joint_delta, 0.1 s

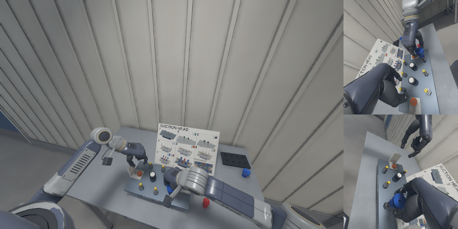R joints 17 53 -87 103 37 -67 29, 386 95 176, 0 0 -100, 58 81 0, 24, tips 15 19 124, 15 72 125, 6 43 72, -10 40 64, -21 39 58. L joints 78 56 -72 103 84 -85 -44, 423 273 242, 0 0 -100, -50 87 0, 22, tips 15 -21 124, 15 -73 125, 6 -43 74, -10 -40 66, -21 -39 60. Torso joints 732. Base. Camera 120 24 765, 82 21 -54, 25 -97 0

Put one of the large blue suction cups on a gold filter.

R498501501499500498500497t500502499i500498500m500500500r500500500l500499500 L500500500500500500500499t500500500i500500500m500500500r500500500l500500500 B500500500
